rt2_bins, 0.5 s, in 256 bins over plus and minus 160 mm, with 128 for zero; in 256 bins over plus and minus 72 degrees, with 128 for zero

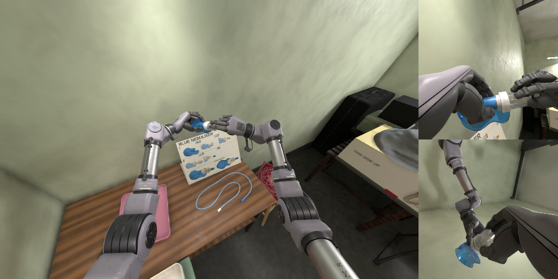R 723 -149 462, 65 72 -23, -38 57 73, 26, tips 14 26 124, 22 69 125, 5 66 125, -12 42 56, -28 39 51. L 765 -97 456, 10 -87 -49, -74 26 -62, 20, tips 8 -26 124, 21 -58 124, 5 -63 124, -12 -43 56, -28 -40 51. Base. Head -13 44. Camera 240 -18 866, 70 -16 -70, -22 -98 0

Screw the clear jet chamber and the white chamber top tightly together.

0 129 129 127 187 194 128 223 128 128 128 128 128 128 128 127 127 128 128 128 128 128 128 128 128 128 123 123 130 241 128 129 129 128 127 128 128 128 128 128 128 128 128 128 128 128 128 128 128 128
